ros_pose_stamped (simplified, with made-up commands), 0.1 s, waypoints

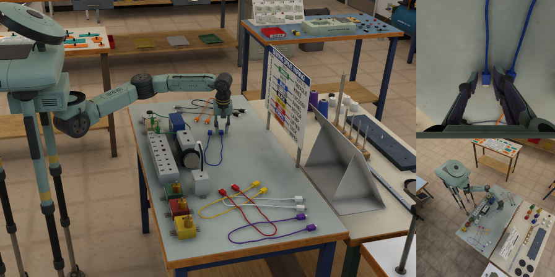R 867 121 31, 2 13 -99, -99 15 0, 31. Base. Camera 468 -1781 1060, 15 86 -49, 99 -17 1
pose: {position: {x: 0.8673, y: 0.1208, z: 0.0309}, orientation: {x: -0.651, y: 0.756, z: 0.042, w: 0.050}}
gripper: {position: 0.0312}
base: {forward: 0.0000, left: 0.0000, turn_left: 0.000}

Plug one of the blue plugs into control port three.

pose: {position: {x: 0.8673, y: 0.1208, z: 0.0229}, orientation: {x: -0.648, y: 0.760, z: 0.039, w: 0.045}}
